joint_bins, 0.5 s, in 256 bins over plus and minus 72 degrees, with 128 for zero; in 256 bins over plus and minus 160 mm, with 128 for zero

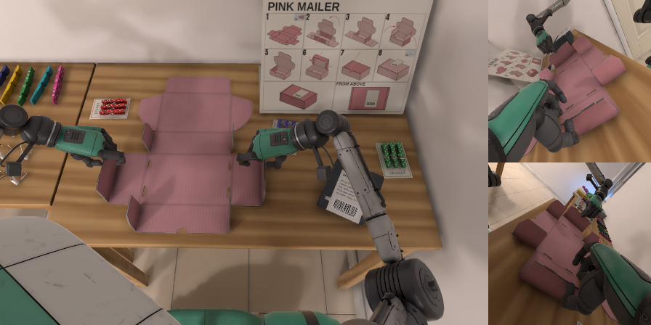R joints 40 42 -28 87 96 -81 -72, 497 -176 65, 3 23 -97, 0 97 23, 19, tips 13 27 102, 16 78 107, 6 44 75, -10 41 66, -21 39 60. L joints 68 56 -71 83 124 -65 -81, 502 194 64, 2 -21 -98, 1 98 -21, 18, tips 14 -28 101, 16 -78 108, 6 -43 75, -10 -41 66, -21 -39 60. Torso joints 221. Base. Camera 110 -143 781, 49 0 -87, 0 -100 0

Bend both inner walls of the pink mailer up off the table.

130 133 132 137 131 124 137 80 130 122 131 128 128 128 128 128 128 128 128 128 128 128 128 123 132 129 116 134 121 111 73 129 134 131 128 128 128 128 128 128 128 128 128 128 128 128 129 128 128 128
